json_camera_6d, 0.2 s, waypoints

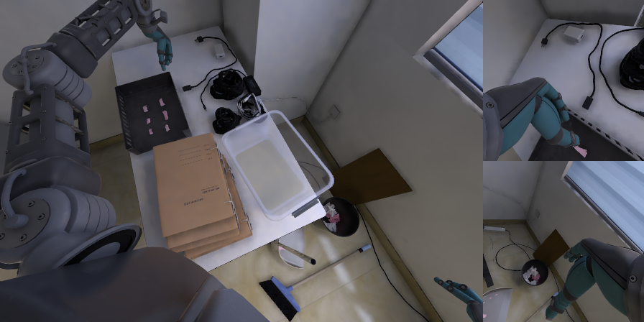R 485 359 406, 0 36 93, 60 -74 29, 96, tips 15 -12 123, 21 106 124, 4 106 125, -13 107 122. L -315 -410 695, -9 74 67, -7 66 -75, 23, tips 18 -3 124, 20 -38 112, 5 -43 114, -10 -42 111. Base. Head 37 69. Camera 1382, 0 -36 -93
{"right": {"position": [0.485, 0.359, 0.406], "rotation": [-0.796, -0.565, 0.217, 0.605, -0.743, 0.287], "gripper": 0.096, "thumb": [0.015, -0.012, 0.123], "index": [0.021, 0.106, 0.124], "middle": [0.004, 0.106, 0.125], "ring": [-0.013, 0.107, 0.122]}, "left": {"position": [-0.315, -0.410, 0.695], "rotation": [0.994, 0.112, 0.009, -0.068, 0.662, -0.746], "gripper": 0.023, "thumb": [0.018, -0.003, 0.124], "index": [0.020, -0.038, 0.112], "middle": [0.005, -0.043, 0.114], "ring": [-0.010, -0.042, 0.111]}, "base": [0.000, 0.000, 0.000], "head": [0.650, 1.202]}

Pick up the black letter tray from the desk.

{"right": {"position": [0.485, 0.359, 0.406], "rotation": [-0.796, -0.564, 0.218, 0.605, -0.742, 0.288], "gripper": 0.096, "thumb": [0.015, -0.012, 0.123], "index": [0.021, 0.106, 0.124], "middle": [0.004, 0.106, 0.125], "ring": [-0.013, 0.107, 0.122]}, "left": {"position": [-0.367, -0.409, 0.707], "rotation": [0.998, -0.042, 0.048, 0.063, 0.710, -0.701], "gripper": 0.023, "thumb": [0.018, -0.002, 0.124], "index": [0.020, -0.038, 0.112], "middle": [0.005, -0.044, 0.114], "ring": [-0.011, -0.042, 0.111]}, "base": [0.000, 0.000, 0.000], "head": [0.649, 1.201]}
